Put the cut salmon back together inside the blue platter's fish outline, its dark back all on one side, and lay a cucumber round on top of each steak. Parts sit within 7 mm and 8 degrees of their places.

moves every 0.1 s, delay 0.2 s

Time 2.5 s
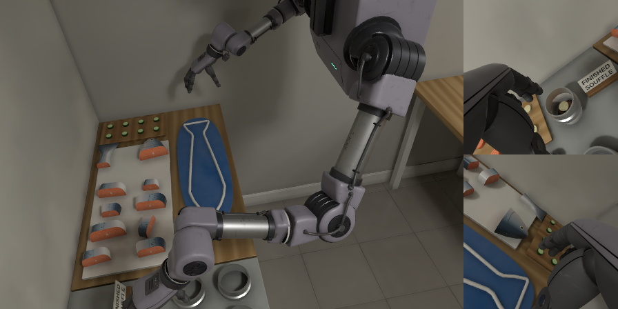C542 R459695568500600500401500484096t515488623i526605624m505606625r484606622l460602603e557633607 L446695347500600500599500516096t515512623i526395624m505394625r484394622l460398603e543666380

hold
Rt500499500i500502499
Rt500492497i501510495m500506497r500503499l500501500
Rt500483491i502517490m500513492r499511494l499506496
Rt500479488i503523485m500520486r498520487l498511492
Rt500483487i502520483m500520484r498520485l496518485
Rr499512490l496517484
Rm500507494r499506494
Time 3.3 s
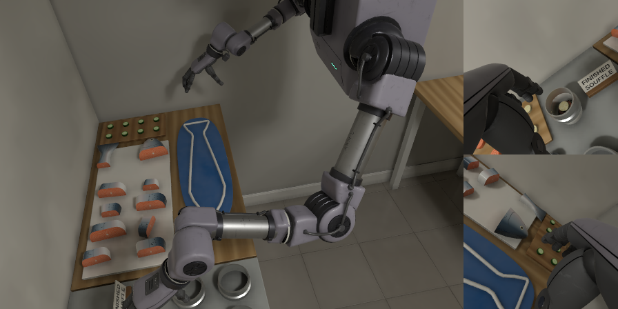C542 R459695568500600500401500484096t515466611i528627611m505627611r482625610l458612596e557633607 L446695347500600500599500516096t515512623i526395624m505394625r484394622l460398603e543666380

Rr500504495
Ri500499501m500500501r500501499
R500501499500497500500t500503502i499496504m500495504r501494505l501495506 L503501502
R501503498500493500500t500507505i499492507m500492507r501490509l502492509 L509502506500501500500
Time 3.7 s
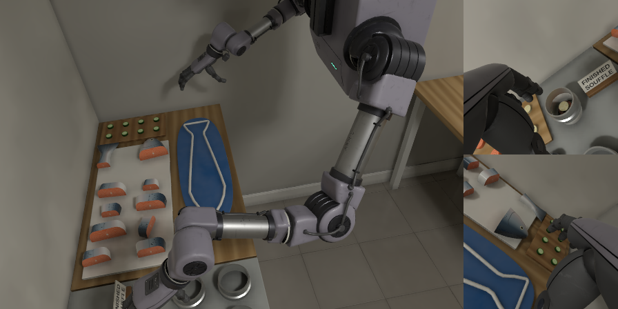C542 R459695568500600500401500484096t515463607i529632605m505633606r481632603l456623585e557633607 L446695347500600500599500516096t515512623i526395624m505394625r484394622l460398603e543666380

R503507496500486500500t500508508i499490508m500490508r501488510l502490510 L519505514500503500500
R504512494500478500500t500511508i499490508m500489508r501489508l502490508 L530508522500505500500
R506515494500471500500t500511507i499490508m500489508r501489507l501495504 L540510528500506500500
R509516495500466500500t500511505i499490507m500490507r501495503l501496503 L545511531500507500500
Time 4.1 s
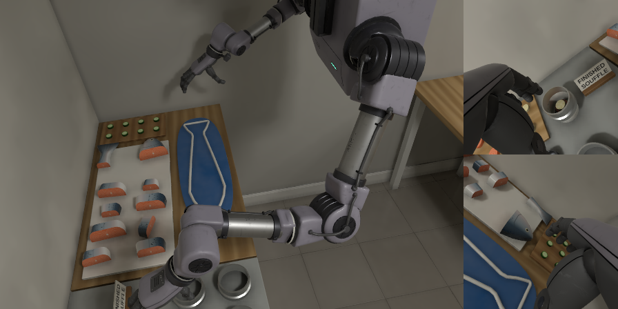C542 R460697566500600500405500470096t515470614i528622613m505624614r482620613l458613595e556632607 L451696352500600500599500513096t515512623i526395624m505394625r484394622l460398603e552669380

R511517498500465500500t500503502i500498500m500500499r500499501l500499501 L545512532501507500500
R513517500500464500500t500492496i500498501m500499500r500500501 L547512534501507499500
R515517502500464500500t500495497i500498502m500497502r500498501l500498501 L547512533501507499500
R517517505500464500500t500501499m500497503 L546512533501507500500
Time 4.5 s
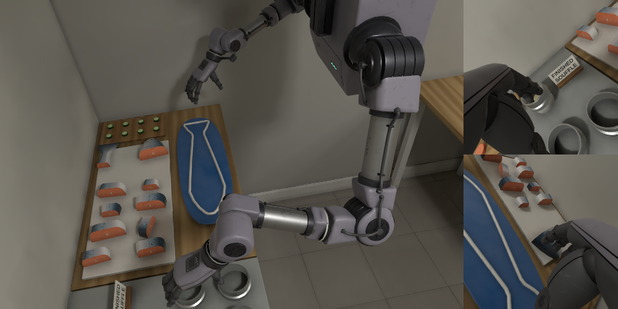C542 R465705565500600500434500425096t515478619i527614619m505616619r483614618l459609598e553632608 L472702366500600499600500502096t515512623i526395624m505394625r484394622l460398603e574673381

R520517507499465500500m500497502 L546512533501507500500
R522517511500464499500t500505502 L547512533501508499500
R524517515500464499500t500505502i500497501 L546512533501507499500
R526517517500464499500t500514504i499492502m500496501 L546511533500507500500
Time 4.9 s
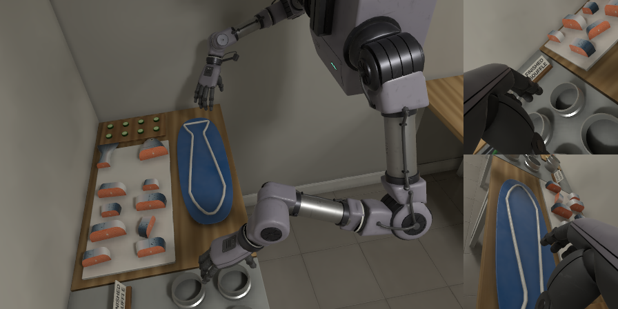C542 R471712567499600500474499403096t515479618i527611622m505612622r483611619l459607600e550638604 L489706379499600500600501493096t515512623i526395624m505394625r484394622l460398603e595673386

R529517521501464499500t500501501i500500499m500500501 L546512534500507500500
R532518524501464500500m500501500 L547512534501507499500
R533518526501464500500t500495499 L545511532501507499500
R536518530501464499500 L545511533501507500500
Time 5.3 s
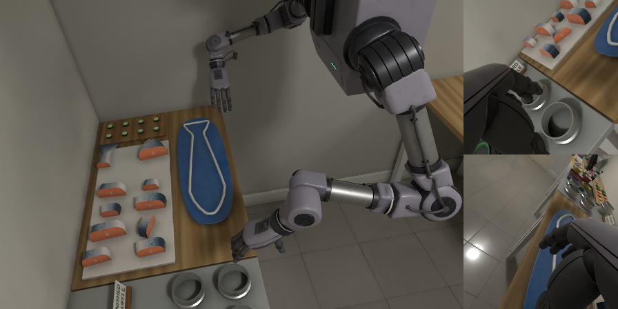C542 R482719575499600499526500403096t515486621i526608622m505610623r483611619l459607600e549645600 L509711393500600499599500483096t515512623i526395624m505394625r484394622l460398603e614670400

R535516530501467499500 L541511529500507500500
R531514527501472499500 L532508523500505500500
R521510520502480499500 L520505514501503499500
R513506513502489499500 L510503507
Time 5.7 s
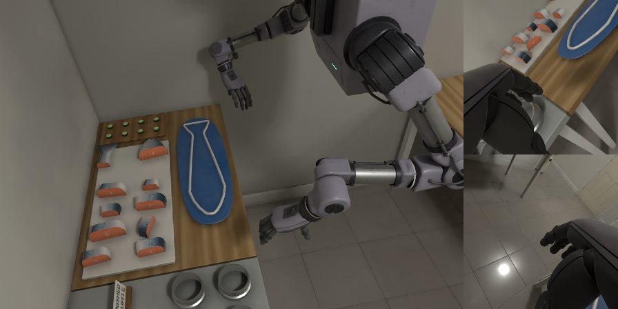C542 R496726586499600498568499427096t515483620i526610621m505611623r483611619l459607600e551648598 L526715406500600499596500473096t515512623i526395624m505394625r484394622l460398603e629663418

R506503506501495499500 L503501502500501500500
hold
hold
hold
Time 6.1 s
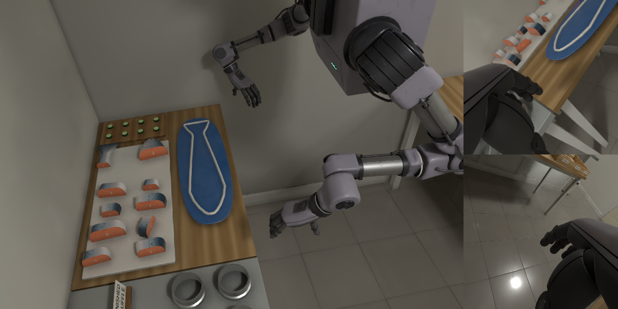C542 R501728591500600499579499438096t515483620i526610621m505611623r483611619l459607600e552649597 L530716409500600500596500471096t515512623i526395624m505394625r484394622l460398603e631661421

hold
B500499503
B502495511
B504490523
B506486535
